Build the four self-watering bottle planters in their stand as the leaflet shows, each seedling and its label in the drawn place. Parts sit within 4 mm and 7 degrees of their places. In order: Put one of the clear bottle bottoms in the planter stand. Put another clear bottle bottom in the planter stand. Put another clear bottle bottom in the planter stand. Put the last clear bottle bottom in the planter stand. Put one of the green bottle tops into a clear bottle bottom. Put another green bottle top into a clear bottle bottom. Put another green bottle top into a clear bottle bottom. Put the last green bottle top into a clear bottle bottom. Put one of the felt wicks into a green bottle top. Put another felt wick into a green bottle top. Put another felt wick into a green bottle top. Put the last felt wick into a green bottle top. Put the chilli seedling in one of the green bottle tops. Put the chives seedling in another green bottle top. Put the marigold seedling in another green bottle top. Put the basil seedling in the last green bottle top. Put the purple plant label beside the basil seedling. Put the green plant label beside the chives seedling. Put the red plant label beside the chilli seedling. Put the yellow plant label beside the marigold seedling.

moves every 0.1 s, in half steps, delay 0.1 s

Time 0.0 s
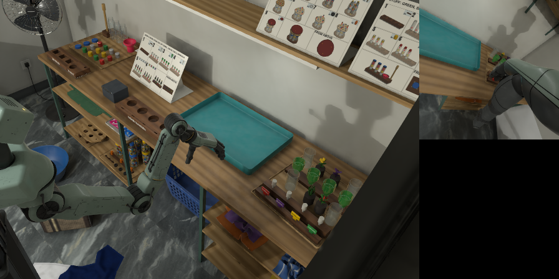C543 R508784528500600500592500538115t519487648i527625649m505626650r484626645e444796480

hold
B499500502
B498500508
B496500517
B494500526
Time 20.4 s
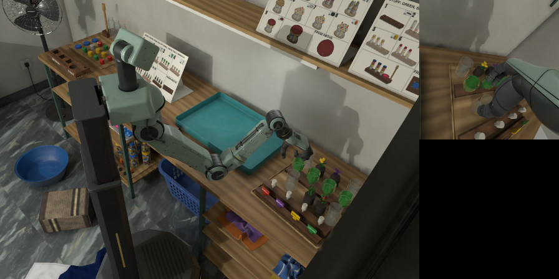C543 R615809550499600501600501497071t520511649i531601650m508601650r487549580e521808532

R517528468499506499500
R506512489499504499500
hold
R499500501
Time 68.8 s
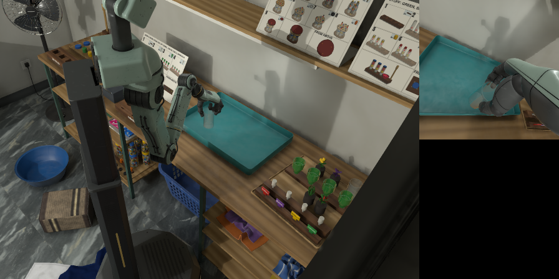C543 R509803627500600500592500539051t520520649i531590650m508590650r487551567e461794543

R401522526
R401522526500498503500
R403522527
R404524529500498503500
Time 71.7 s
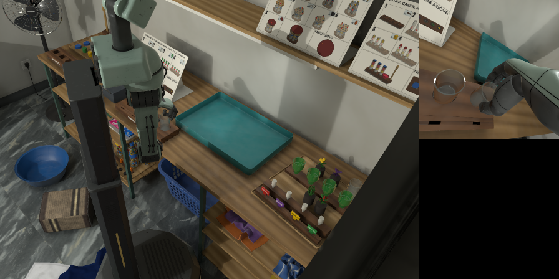C543 R455825641500600499590500543053t520519649i531590650m508591650r487551567e448793544

Rt500499500i500501500m500501500
Ri500501500m500501500
Rt500497500i500503500m500503500
Rt500494500i500507500m500507500r500499503
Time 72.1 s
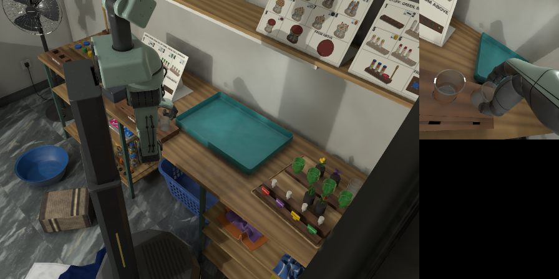C543 R455825641500600499590500543056t520517649i531592650m508593650r487551567e448793545

Rt500495500i500507500r500497507
Rr500497508
R501494499t500501500i500501500m500501500r500498507
R501470499t500498500i500503500m500503500r500500505
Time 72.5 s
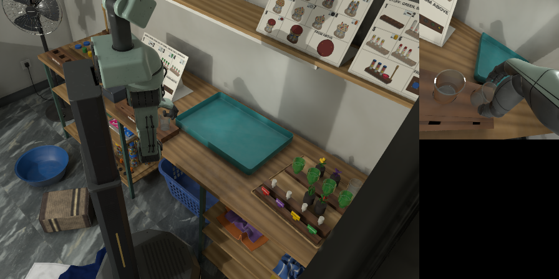C543 R455825641500600499590500543067t519513649i531599650m508599650r487548576e448793545

R507448499r500500504
R540450487503504500500m500502500
R576462473504508499500
R595474467504508499500
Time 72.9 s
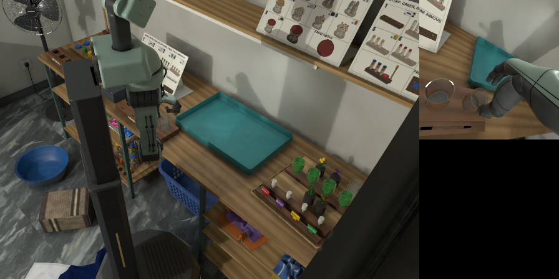C543 R462816639500600501591500541071t519511649i531601650m508601650r487548579e449793545

R599482466504508499500
R599488466504510496500
R599490466504510496500
R600490467504510496500
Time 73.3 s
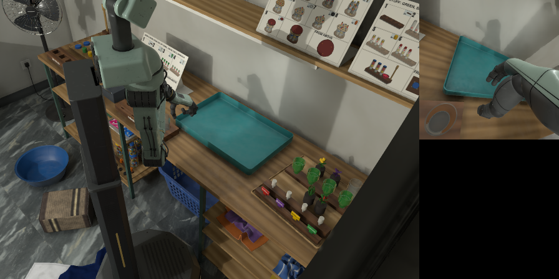C543 R486811631501600505594497534071t519511649i531601650m508601650r487548580e455795538

R600490467506510495500
R599490466506510495500
R598490464504512496500
R598490464504512496500
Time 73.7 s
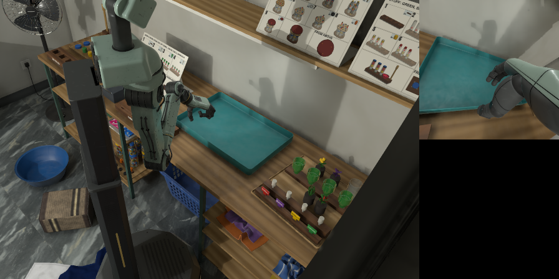C543 R509809624503600509596494526071t519511649i531601650m508601650r487548580e459795534

R599490466504510496500
R598490464503510494500
R599490463505510493500
R598492464506510495500
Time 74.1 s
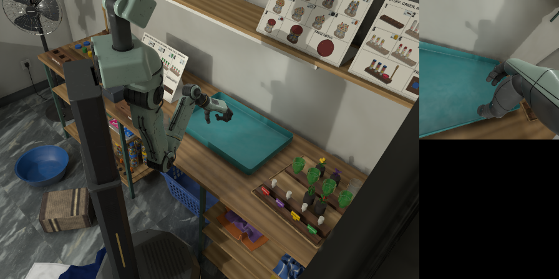C543 R531806616507599512598491519071t519511649i531601650m508601650r487548580e463795534

R598492464504510496500
R599490463503510494500
R598490461505510493500
R596492460506512495500
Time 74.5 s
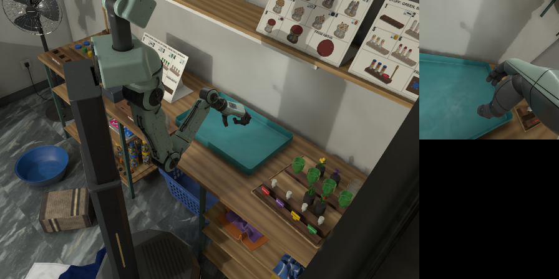C543 R553804608510598515599488511071t519511649i531601650m508601650r487548580e469794535

R596494460504512496500
R596494460503510494500
R597494457505510493500
R595494456505510493500
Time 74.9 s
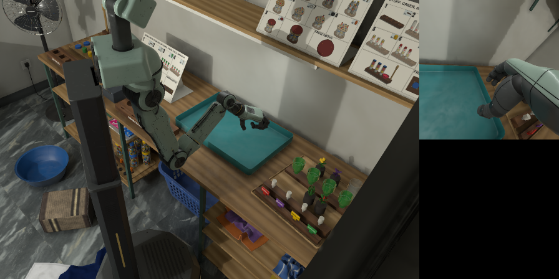C543 R575803599514597517599485503071t519511649i531601650m508601650r487548580e478792537

R595494456503510494500
R594496454503510494500
R592498453503510494500
R590500450505512493500
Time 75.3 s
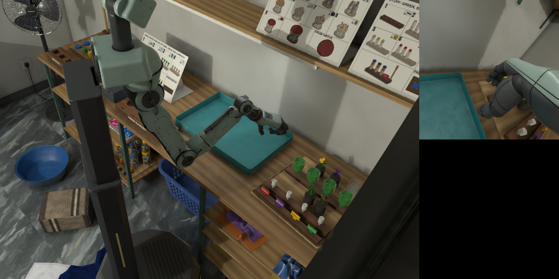C543 R596802589518597519598483496071t519511649i531601650m508601650r487548580e488789537

R590500447505512493500
R589500446503510494500
R589502443503510494500
R587504441503510494500
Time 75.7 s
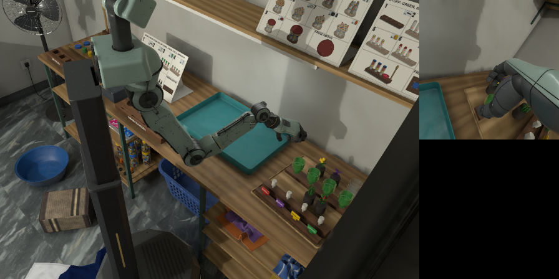C543 R617802576523595520597480487071t519511649i531601650m508601650r487548580e499785536

R582506444503510494500
R566504453503508494500
R545502466503506494500
R523502484
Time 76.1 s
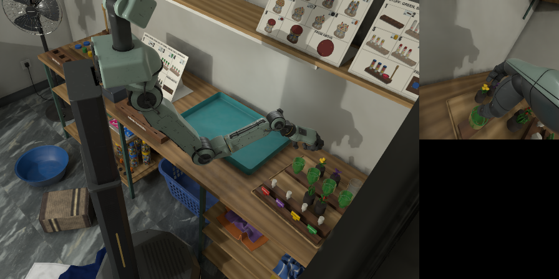C543 R631803567526594521596478482071t519511649i531601650m508601650r487548580e506782534

R507502496
hold
hold
hold
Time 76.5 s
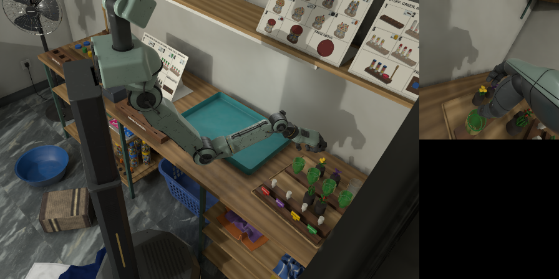C543 R632803565527594521595477481071t519511649i531601650m508601650r487548580e507781533

hold
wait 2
R500498500e501506501
Re504510502
Re504514502
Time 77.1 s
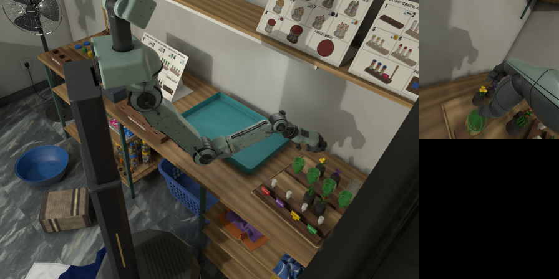C543 R632803565527594521595477481071t519511649i531601650m508601650r487548580e508782533

Re506514503
Re506516503
Re507518502
Re508522503
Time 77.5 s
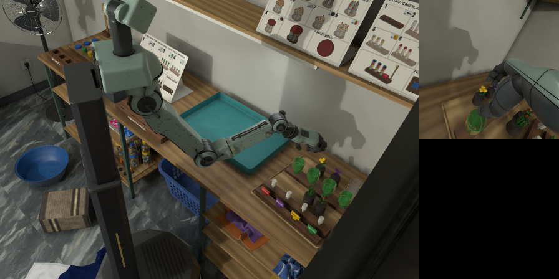C543 R632803565527594521595476481071t519511649i531601650m508601650r487548580e509786534

R500498500e510524505
Re511526503
Re511526503
Re513528505
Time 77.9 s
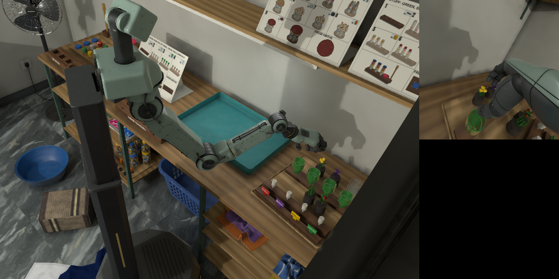C543 R632803565527594521595476481071t519511649i531601650m508601650r487548580e510790534

Re515528505
Re515528505
Re515528505
Re515528505
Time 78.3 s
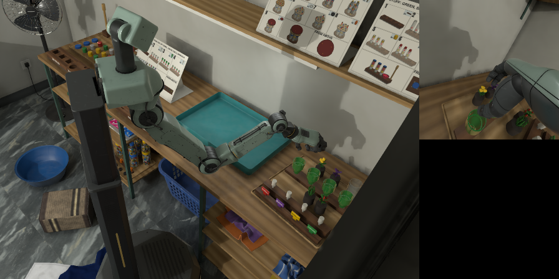C543 R632803565527594521595476481071t519511649i531601650m508601650r487548580e514798535

Re517526506
Re515526505
Re517524506
Re518524505
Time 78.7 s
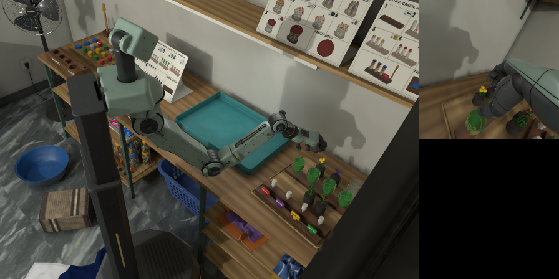C543 R632803565528594521595476481071t519511649i531601650m508601650r487548580e518804536

Re518524505
Re518524505
Re518524505
Re518524505
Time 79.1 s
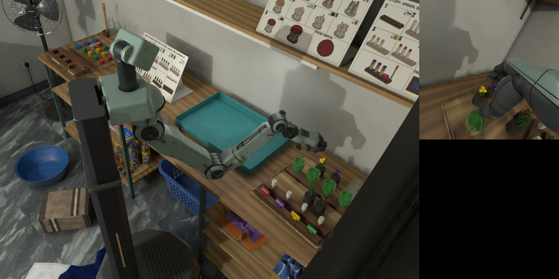C543 R632803565527594521595476481071t519511649i531601650m508601650r487548580e520808537

Re520522506
Re518522505
Re518520505
Re518520505
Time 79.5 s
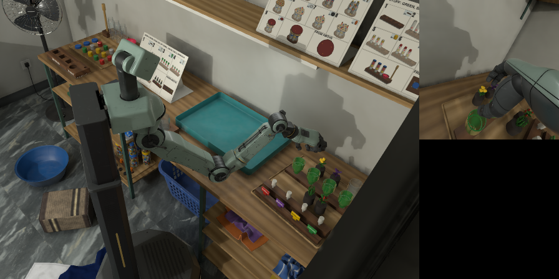C543 R632803565527594521595476481071t519511649i531601650m508601650r487548580e525815538

R500500500e518520505
Re517518506
Re515514505
Re511510503
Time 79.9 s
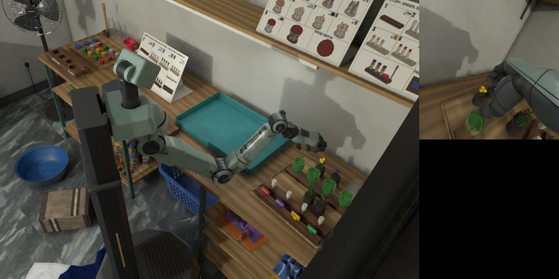C543 R632803565527594521595477481071t519511649i531601650m508601650r487548580e529819539

Re508510503
R500502500e508508503
Re506508503
hold
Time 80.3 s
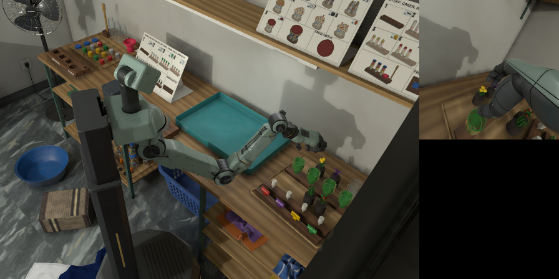C543 R632803565527594521595477481071t519511649i531601650m508601650r487548580e531821540

Re503502503
hold
hold
hold
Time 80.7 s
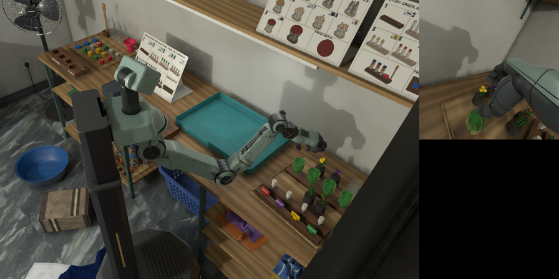C543 R632803565527594521595477481071t519511649i531601650m508601650r487548580e531821540

R519502485501504499500
R538504468501506499500
R556508451502508496500
R567510443503508494500
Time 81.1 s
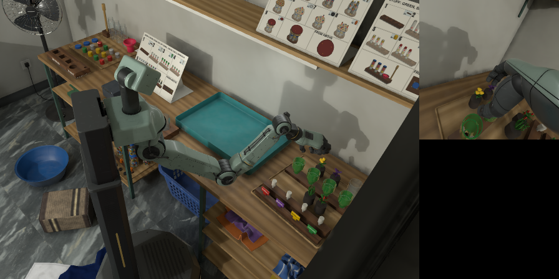C543 R640804559529593520594475477071t519511649i531601650m508601650r487548580e534819537

R570510441503508494500
R570510438503510494500
R570512438503510494500
R572514439502510493500
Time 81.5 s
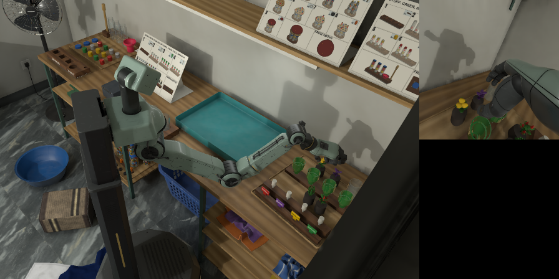C543 R657806546533592520592474470071t519511649i531601650m508601650r487548580e539813530

R573516441502510493500
R573520446502510493500
R573524455502508493500
R569528466502508493500
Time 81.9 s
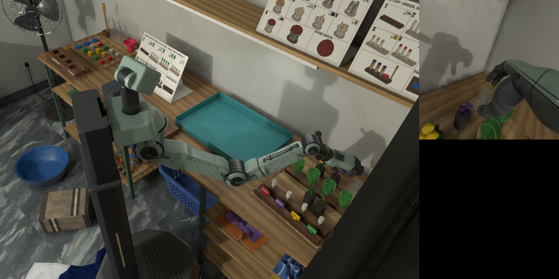C543 R671810535537591520589472464071t519511649i531601650m508601650r487548580e544806526

R558526477502508493500
R544524486
R526514495
R508504500500502497500
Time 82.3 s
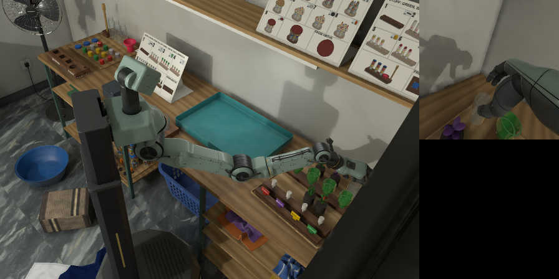C543 R683816531540590519587470461071t519511649i531601650m508601650r487548580e549795523

hold
hold
R500500500
hold
hold
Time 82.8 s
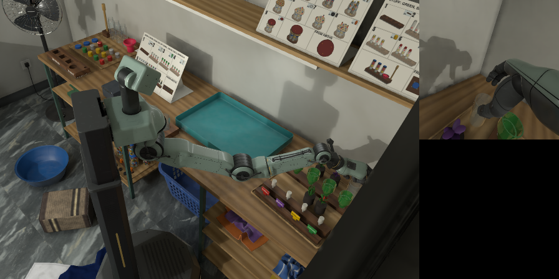C543 R684816531541589519586469460071t519511649i531601650m508601650r487548580e549795524

R499518499
R499536499
R499548499
R500548500t500502500i500498500m500498500
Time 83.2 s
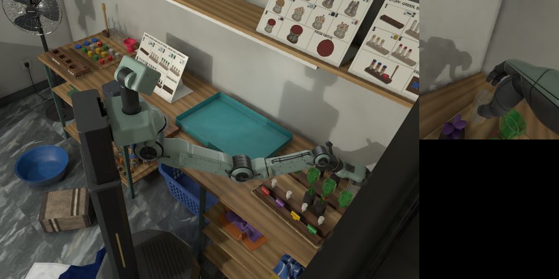C543 R684822531541589519586469460071t519511649i531601650m508601650r487548580e548797523

R500546500t500505500i500495500m500495500
R500532500t500509500i500492500m500491500
R500516500t500511500i500490500m500489500
Rt500501500i500499500m500499500
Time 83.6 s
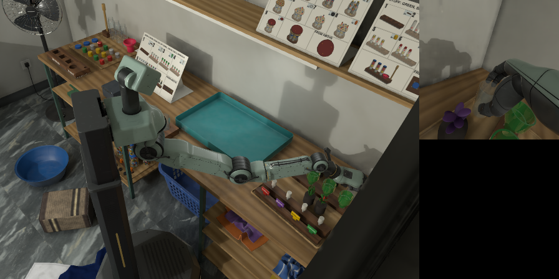C543 R684830531541589519586469460057t520518649i531595650m508593650r487548580e547799523

Rt500504499i499498499m500500499r500501499
Rt501509498i499496499m500498498r500500496
R500502500t501512499i499494500m500495499
Rr500500496
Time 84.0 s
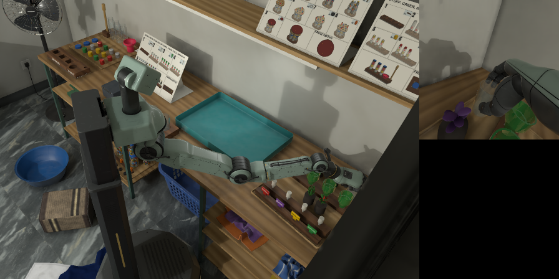C543 R684830531541589519586469460055t520519648i531594650m508593649r487548576e547799523

Rt501512499i499492499m500494499r500500497
Ri499491499m500493499r500500497
Rt500512498r500501497
Rt500513498r500501497
